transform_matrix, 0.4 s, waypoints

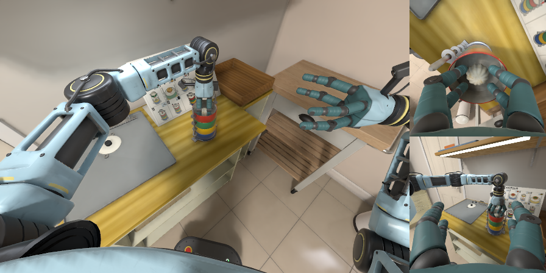R 440 -156 354, 12 99 -7, 99 -13 -3, 112, tips 19 -66 131, 19 66 131, -19 66 131, -19 -66 131. L 593 109 150, 0 0 -100, 99 17 0, 35, tips 19 26 131, 19 -25 131, -19 -26 132, -19 26 131. Base. Camera 129 14 567, 61 12 -78, 20 -98 0
right matrix: 0.039 0.992 0.124 0.440 0.065 -0.126 0.990 -0.156 0.997 -0.031 -0.069 0.354; gripper: 0.112; thumb: 0.019 -0.066 0.131; index: 0.019 0.066 0.131; middle: -0.019 0.066 0.131; ring: -0.019 -0.066 0.131
left matrix: -0.172 0.985 0.004 0.593 0.985 0.172 -0.004 0.109 -0.005 0.004 -1.000 0.150; gripper: 0.035; thumb: 0.019 0.026 0.131; index: 0.019 -0.025 0.131; middle: -0.019 -0.026 0.132; ring: -0.019 0.026 0.131
base: 0.000 0.000 0.000

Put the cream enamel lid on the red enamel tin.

right matrix: 0.038 0.992 0.124 0.440 0.065 -0.126 0.990 -0.156 0.997 -0.030 -0.070 0.354
left matrix: -0.147 0.989 0.010 0.589 0.989 0.146 0.014 0.121 0.012 0.011 -1.000 0.218; gripper: 0.039; thumb: 0.019 0.028 0.131; index: 0.019 -0.028 0.131; middle: -0.019 -0.028 0.132; ring: -0.019 0.028 0.131
